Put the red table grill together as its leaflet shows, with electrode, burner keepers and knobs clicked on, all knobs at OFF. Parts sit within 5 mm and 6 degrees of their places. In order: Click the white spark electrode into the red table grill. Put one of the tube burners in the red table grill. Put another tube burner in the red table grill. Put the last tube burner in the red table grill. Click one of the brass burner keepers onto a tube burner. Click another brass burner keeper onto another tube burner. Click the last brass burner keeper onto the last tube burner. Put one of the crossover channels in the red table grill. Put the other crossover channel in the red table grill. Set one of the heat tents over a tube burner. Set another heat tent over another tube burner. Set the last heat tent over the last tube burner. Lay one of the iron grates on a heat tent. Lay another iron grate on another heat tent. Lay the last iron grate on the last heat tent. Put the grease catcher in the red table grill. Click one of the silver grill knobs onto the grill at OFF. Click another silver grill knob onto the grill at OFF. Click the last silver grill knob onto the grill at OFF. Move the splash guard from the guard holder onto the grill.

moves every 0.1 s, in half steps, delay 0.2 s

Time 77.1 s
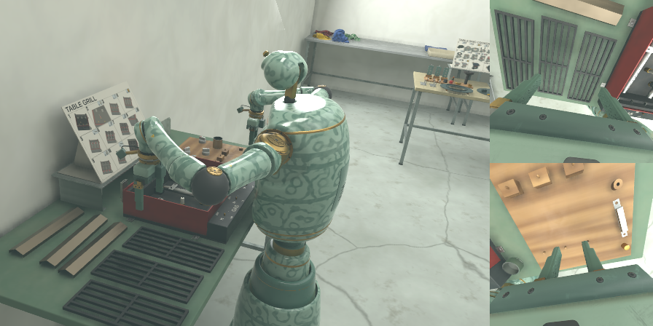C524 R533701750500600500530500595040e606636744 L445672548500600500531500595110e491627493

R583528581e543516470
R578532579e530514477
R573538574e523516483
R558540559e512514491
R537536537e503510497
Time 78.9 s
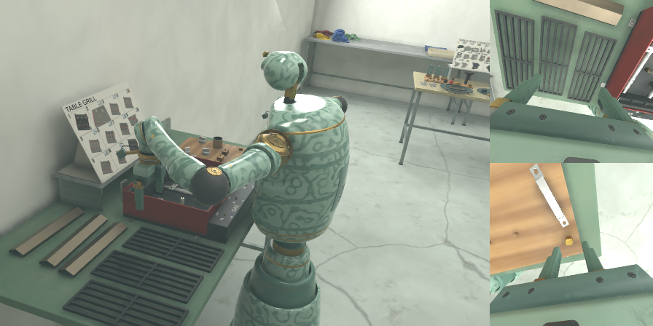C524 R561715777500600500530500595040e617642736 L445672548500600500531500595110e491627493

R495538495500498500500
R497542497
R500536498e491512504
R500526500
R500514500
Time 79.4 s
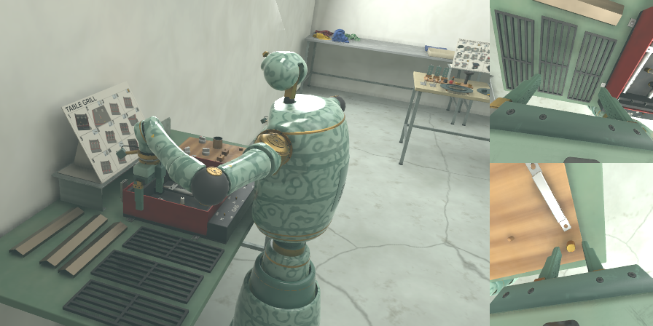C524 R560723776500600500529500596040e614643738 L445672548500600500531500595110e491627493

hold
hold
hold
R502498500500500500460
hold
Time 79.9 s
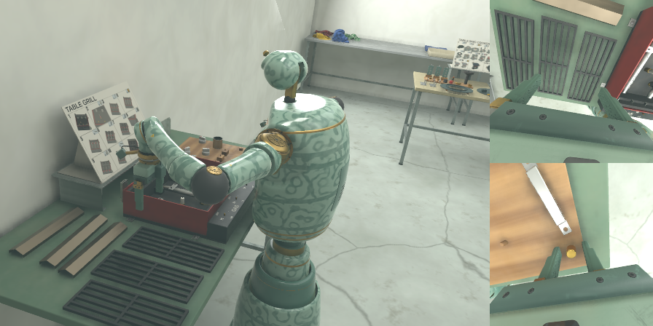C524 R560726776500600500529500596040e614643738 L445672548500600500531500595110e491626493

hold
hold
R500496500
R498480498
R492460493
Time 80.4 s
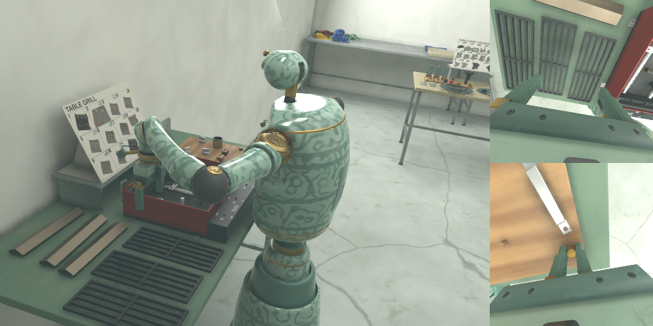C524 R560726776500600500529500596017e614643738 L445672548500600500531500595110e491626493

R477440480500502500500
R462428465e499486504
R443430453500502498500e488486513
R431440443498504498500e476486521
R426450438
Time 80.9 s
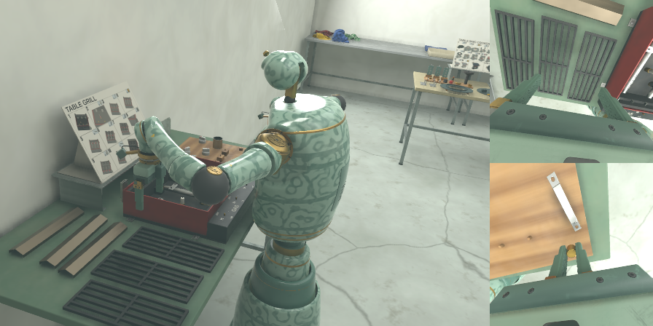C524 R550709769500600501531499595017e614640738 L445672548500600500531500595110e491627493

R423456437498502500500
R420460433500504500500
R418464432500504500500
R418470432498504500500
R418472433
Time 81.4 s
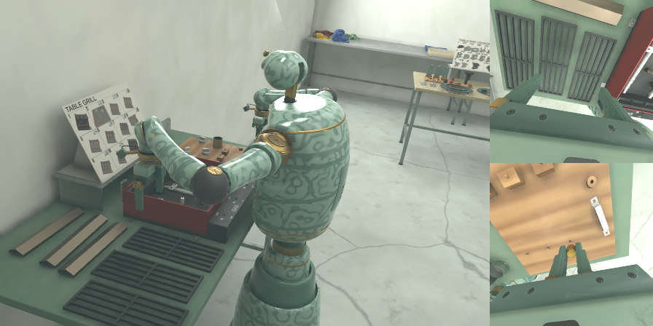C524 R529698752501600501534499594017e602635746 L445672548500600500531500595110e491627493

R418476432498504500500
R418478432
R418480432500504502500
R418482430e401484513
R418484430498504502500e395480504
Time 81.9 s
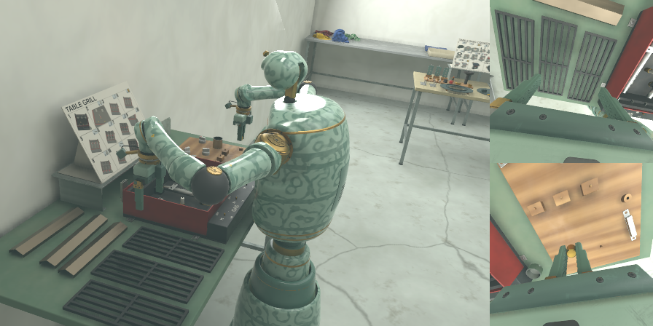C524 R507693734501600500538499593017e579632753 L444672548500600500531500595110e491627493

R418486432e393476496
R418490430498504500500
R416492430500504500500
R416496430500504502500
R418500432
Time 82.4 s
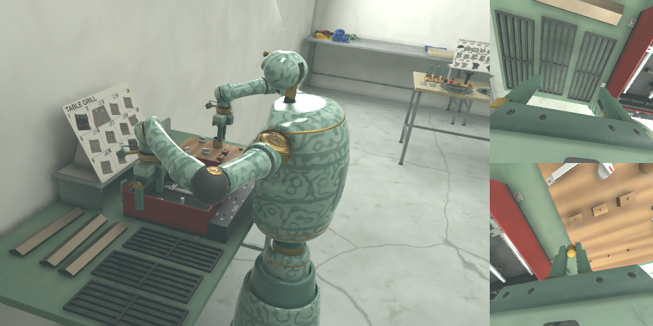C524 R487690718501600500540499591017e549626752 L444672548500600500531500595110e491627493

R418504432498504502500
R418508432
R416514432500504502500
R418520432500504502500
R421530435498504502500
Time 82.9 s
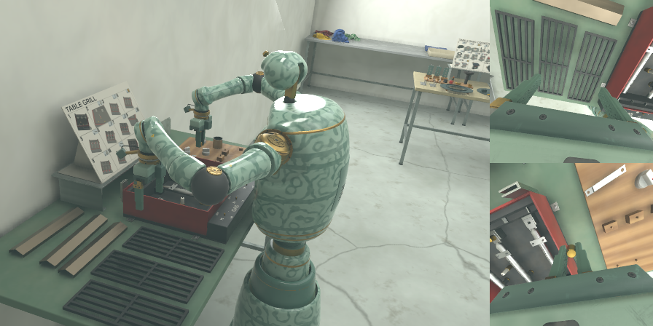C524 R465692700501600500543499590017e523625740 L444672548500600500531500595110e491627493

R424540440
R436556448498502502500
R451566461500502502500
R471560478
R488544492
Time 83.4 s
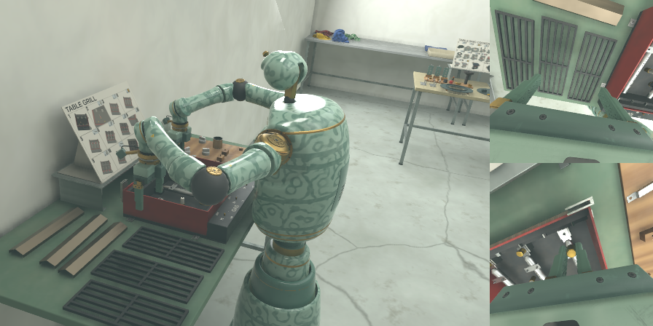C524 R446706684502600500546499589017e505633723 L444672548500600500531500595110e491627493

R498524500
hold
hold
hold
hold
hold
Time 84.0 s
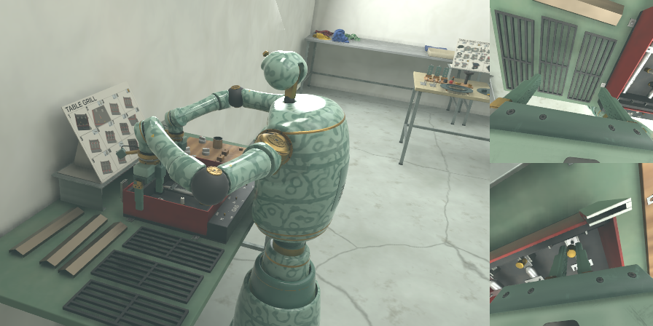C524 R445711684500600500546500589017e504637721 L444672548500600500531500595110e491627493

hold
R503498503
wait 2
R500500498
hold
R502504498
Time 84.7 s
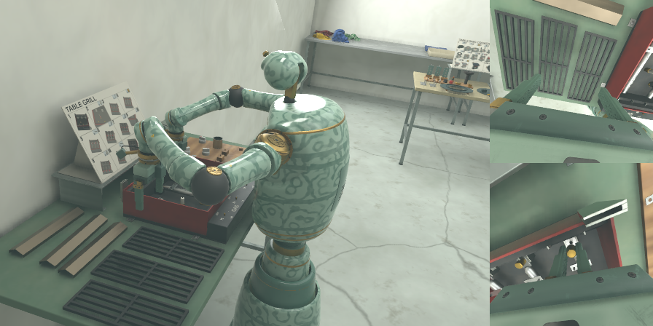C524 R446711685500600500546500589017e504637722 L444672548500600500531500595110e491627493

R503510497
R505518497
R504520499
R502522500
R500522500
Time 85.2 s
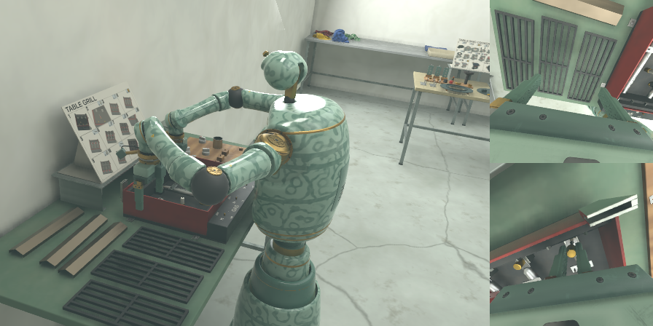C524 R446713684501600500546500589017e504639721 L444672548500600500531500595110e491627493

R500522500
R500530500
R500530502
hold
R502510500
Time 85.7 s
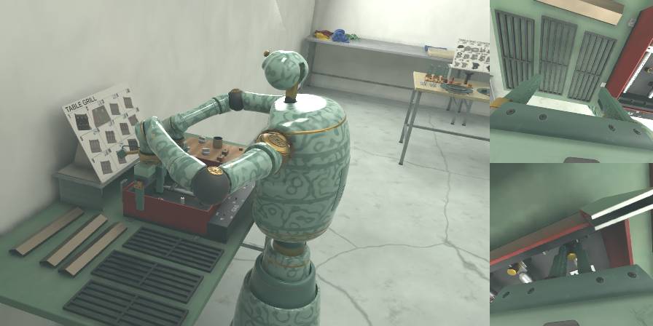C524 R446718684500600500546500589017e504641720 L445672548500600500531500595110e491627493

R502502498
R502496498
R502490498
R502488498
R502488498
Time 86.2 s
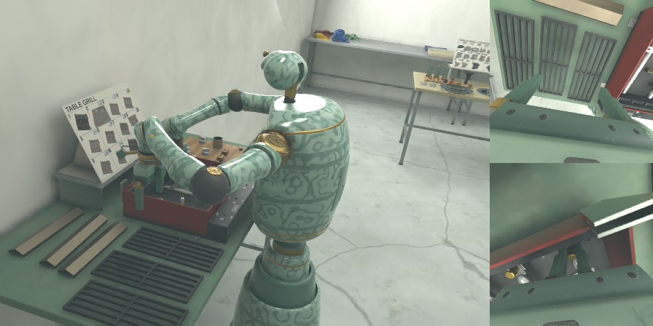C524 R446718684501600500546500589017e504641721 L444672548500600500531500595110e491627493

hold
hold
hold
R502486502
R502474500
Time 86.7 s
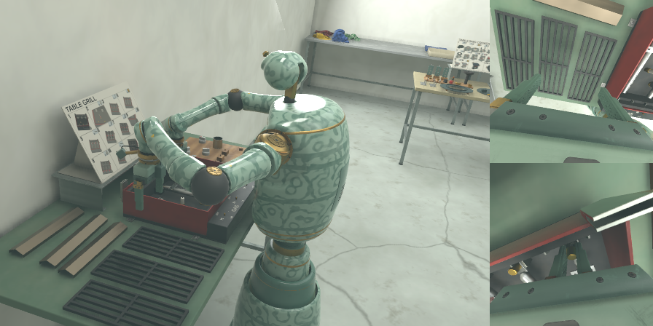C524 R446716684501600500546500589017e504640721 L444672548500600500531500595110e491627493

R500470500
R500476500
R502486500
R502494500
hold
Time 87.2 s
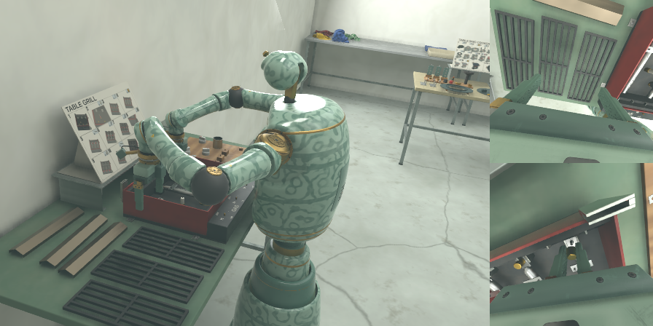C524 R446711684500600500546500589017e504637722 L444672548500600500531500595110e491627493

hold
R500500500500500502500
R500500500501500506500
R500502500504500507500
R500500500504500507500
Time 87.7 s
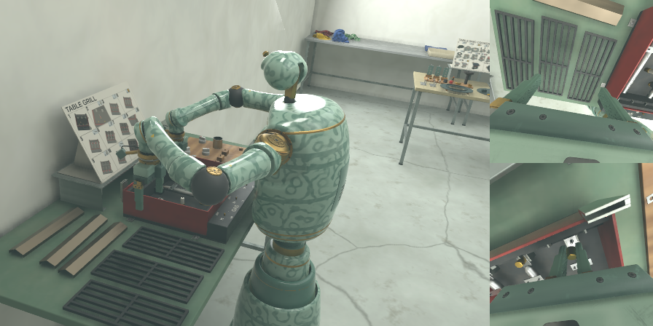C524 R446711684499600500546500589017e505637722 L444672548500600500531500595110e491627493

R498500500504500507500
R498500502504502507500
R500500502504500507500
R500500500504500507500
R500500500504500507500
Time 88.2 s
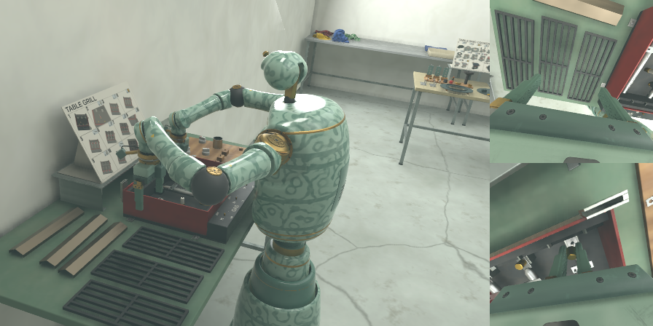C524 R446711684492600504546500589017e506637723 L444672548500600500531500595110e491627493

R500500500504500507500
R498500500504500507500
R498500500504500507500
R500508500503500505500
R502516500
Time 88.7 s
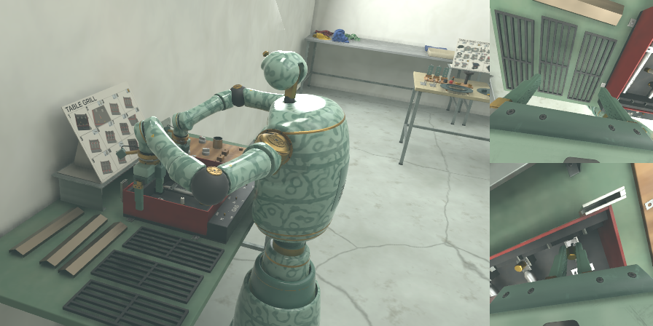C524 R445711684485599508546500589017e506636724 L444672548500600500531500595110e491627493

R502524500
R500526500
R500526500
R500524502
R500524502
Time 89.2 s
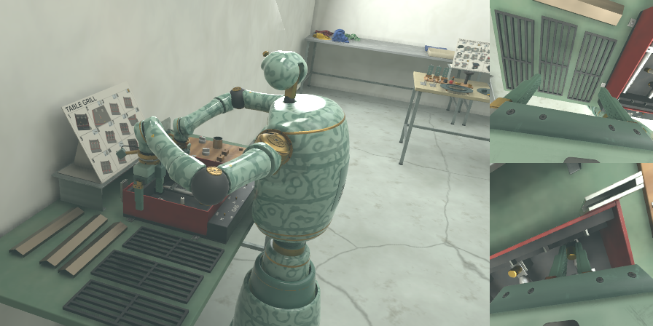C524 R445716684484598508546500589017e506639724 L445672548500600500531500595110e491627493

hold
R496504501
R496496501
R496490501
R496486501
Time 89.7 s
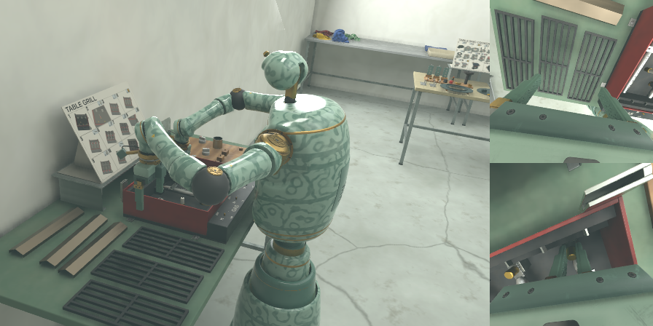C524 R446717684485599508546500589017e506640724 L445672548500600500531500595110e491627493

R496486501
hold
hold
hold
R502500500500500498500
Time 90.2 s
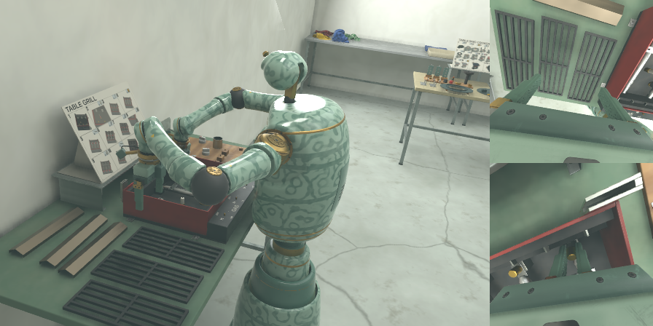C524 R445716684484598508546500589017e506639724 L444672548500600500531500595110e491627493

R502500500497500497500
R502500500497500495500
R502500500496500493500
R502500500496500493500
R502500500496500493500
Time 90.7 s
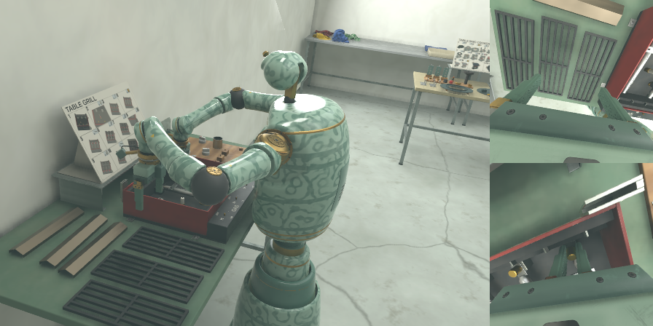C524 R445716684489599506546500589017e506639723 L444672548500600500531500595110e491627493

R502500500497500495500
R502500500497500495500
R502500500497500495500
R502500500496500493500
R502500500496500493500
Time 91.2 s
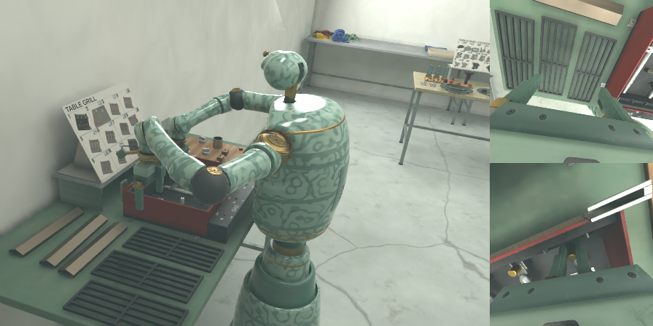C524 R446716684495600503546500589017e505640722 L444672548500600500531500595110e491627493

R502500500497500495500
R502500500497500495500
R502500500497500495513
R502500500499500496500
hold
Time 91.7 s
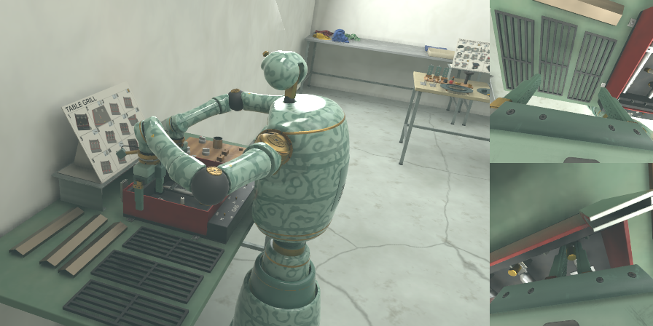C524 R446716684500600500546500589028e504641721 L444672548500600500531500595110e491627493

hold
R500496500
R500488500
R500480500
R500478502
R502480502
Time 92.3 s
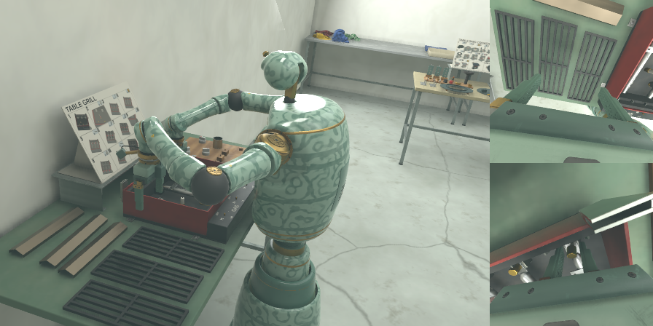C524 R446715684501600500546500589030e504640721 L444672548500600500531500595110e491627493

R502488500
hold
hold
R500500500500500500470
hold
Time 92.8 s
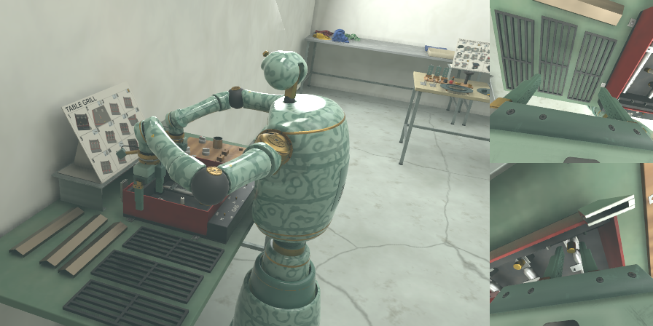C524 R446712684500600500546500589030e504638721 L444672548500600500531500595110e491627493

hold
R502502500
R502504500
R502510500
R502518500
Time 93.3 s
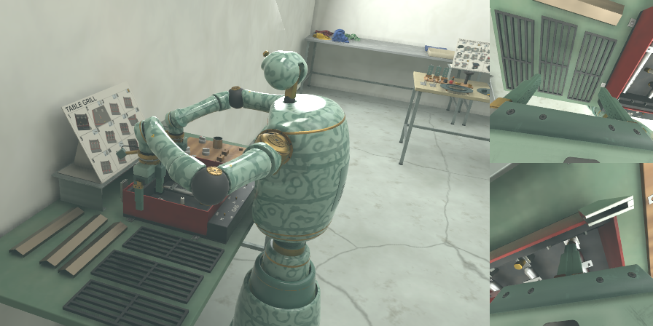C524 R446712684500600500546500589000e504638721 L444672548500600500531500595110e491627493

R502526500
R502530500
R503526495
hold
R503510497
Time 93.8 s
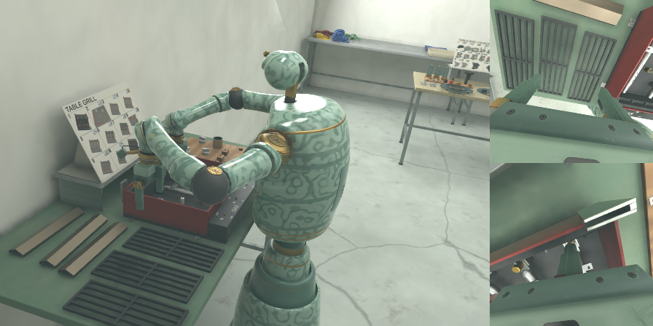C524 R446713685500600500546500589000e504639721 L445672548500600500531500595110e491627493

R503502495
R503494495
R503490495
R502490500e500488500
hold
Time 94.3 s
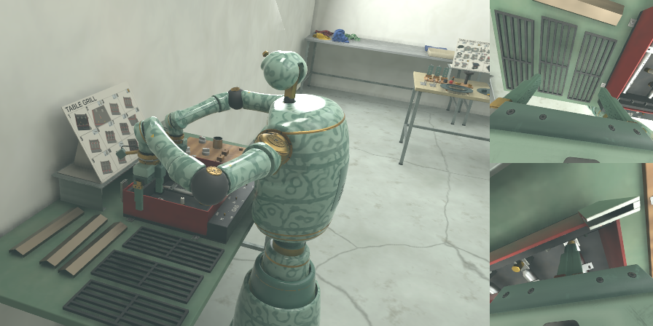C524 R446713684501600500546500589000e504638721 L444672548500600500531500595110e491627493

hold
hold
R500498500500500500530
hold
hold
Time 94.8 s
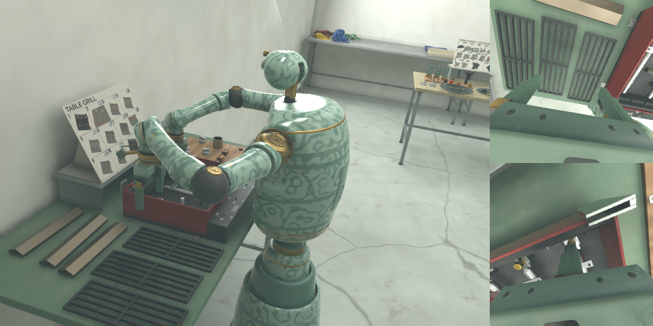C524 R446712684501600500546500589009e504637721 L444672548500600500531500595110e491627493

hold
R500502500
R500510500
R502518502
R502522502
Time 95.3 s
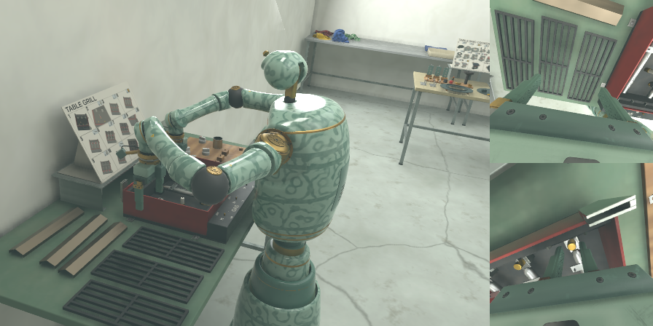C524 R446713684501600500546500589030e504638721 L444672548500600500531500595110e491627493

R502520500
R500512498
R500502500
hold
R502498500500500500470
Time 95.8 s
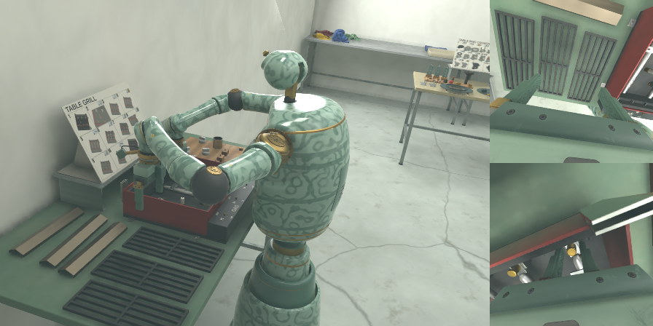C524 R446717684501600500546500589030e504640720 L444672548500600500531500595110e491627493

hold
R500500500
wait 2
R500496500
R500494500
R500492500
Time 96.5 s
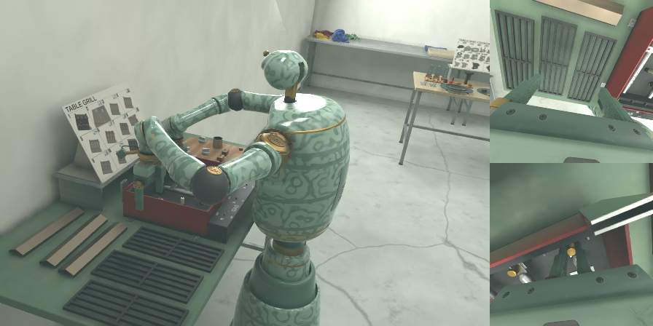C524 R446717684501600500546500589016e504640720 L444672548500600500531500595110e491627493

hold
hold
R500492500500500502516
hold
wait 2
R502492500
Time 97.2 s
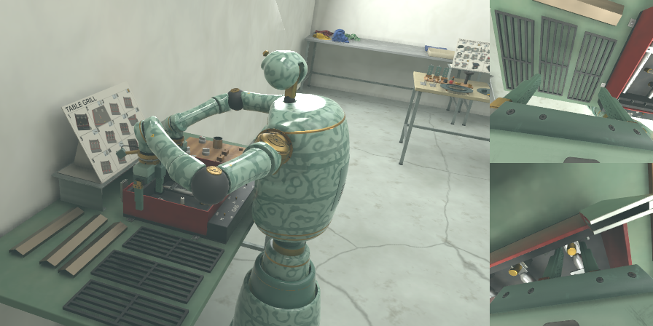C524 R446715684500600500546500589032e504640721 L445672548500600500531500595110e491626493

R502476500
R503452503500496500500
R504430509500490500500
R507426521500482500500
R509438531500472498500
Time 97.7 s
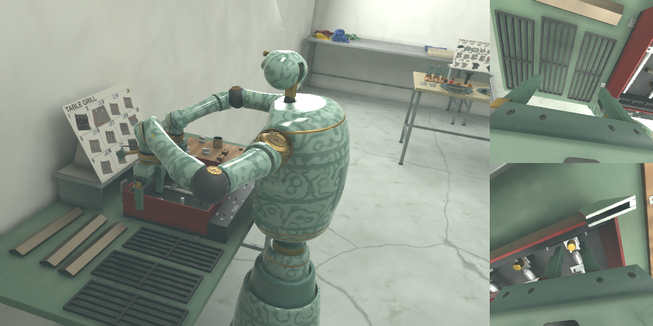C524 R446709685500600500544500590032e505634723 L444672548500600500531500595110e491627493

R508456537500464498500
R509470541500462500500
R509482541502460500506
R510490539502462500500
R510496539500462500500
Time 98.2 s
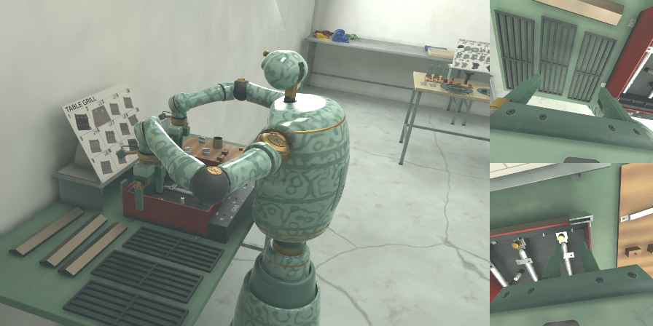C524 R448696694500600500517500598032e510630729 L444672548500600500531500595110e491627493

R511500541500462500500
R509502541500462498500
R509504541502462500500
R508508539502462500500
R510510539500462500500
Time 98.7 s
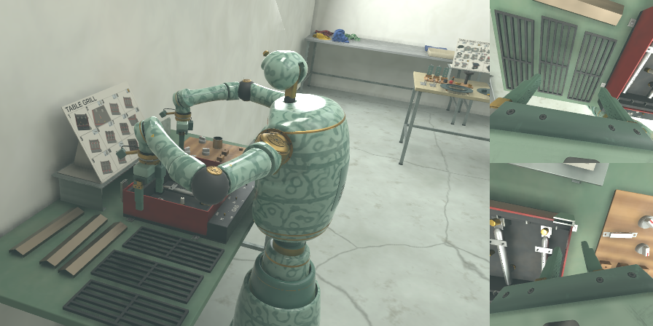C524 R450695704501600500482501598038e516633734 L445672548500600500531500595110e491627493

R508510539500464500500
R509512541500464500500
R509514541500462500500
R508514539500462500500
R510516539502462502500
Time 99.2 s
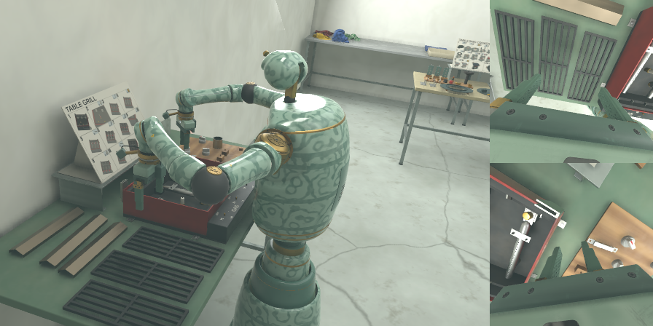C524 R452698715501600500450501586038e520637738 L444672548500600500531500595110e491627493

R510518539502462502500
R508520539500462500500
R509520541500462500500
R509522541500462500500
R510524539500462500500
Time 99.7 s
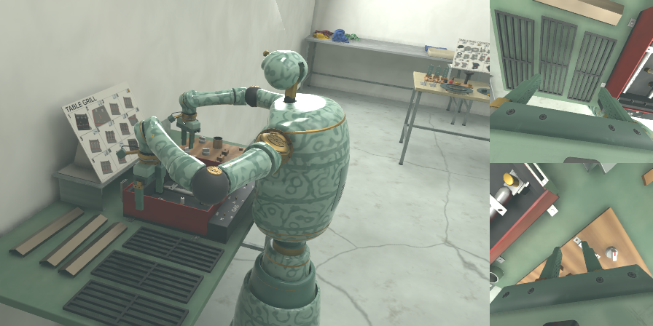C524 R455704726500600500421500561038e525642741 L444672548500600500531500595110e491627493

R508524539500462500500
R508526539502462502500
R508528539500464502500
R510530539500466500500
R509528531500470500500
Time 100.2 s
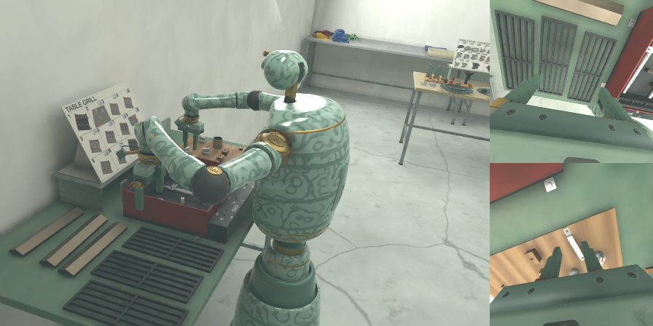C524 R457711737500600500405500530038e528646742 L444672548500600500531500595110e491627493

R505524522502478502500
R502516512502488502500
hold
hold
R502500500
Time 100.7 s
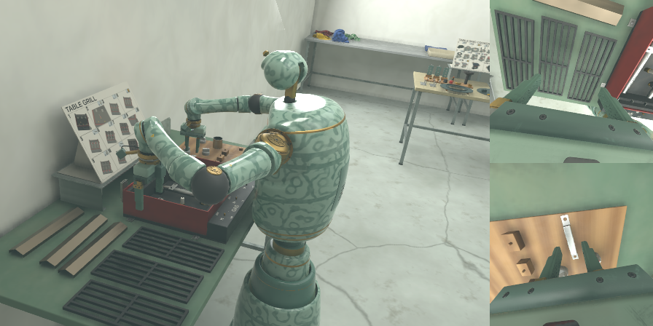C524 R458716742500600500401500513038e529649742 L444672548500600500531500595110e491627493

hold
hold
R502522500498500498500
R502542500
R502548500
R500540498e494512493
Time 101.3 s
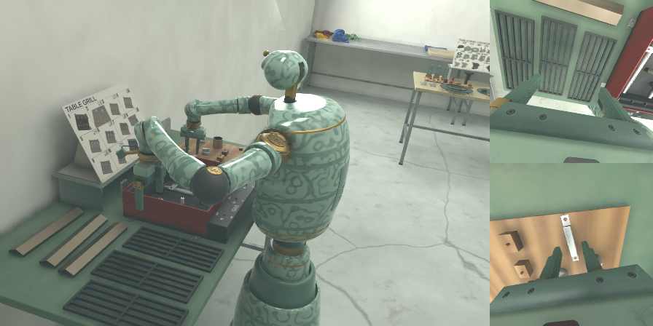C524 R459721742501600500401501513038e529651741 L445672548500600500531500595110e491627493

R500522500
R500506500
hold
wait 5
R502498498500500500462
hold
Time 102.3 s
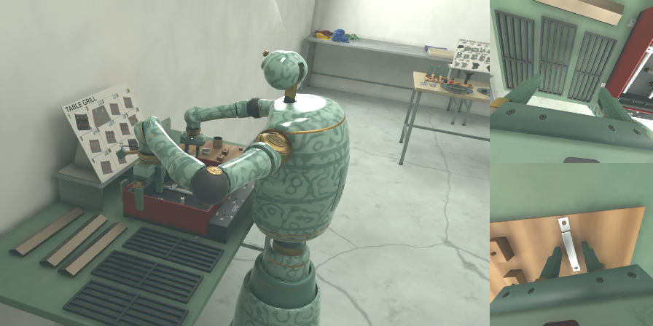C524 R459726741501600500401501513038e528653740 L444672548500600500531500595110e491627493

hold
hold
R500488500
R500470500
R500446492
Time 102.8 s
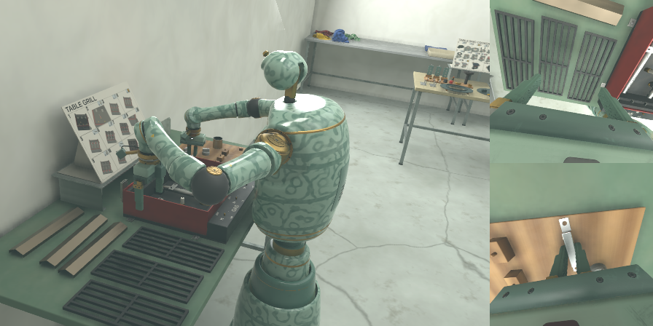C524 R459725741501600499401501513015e528653740 L444672548500600500531500595110e491627493

R500422480
R496412460500502500500
R494416442
R492428424500504498500
R490438412
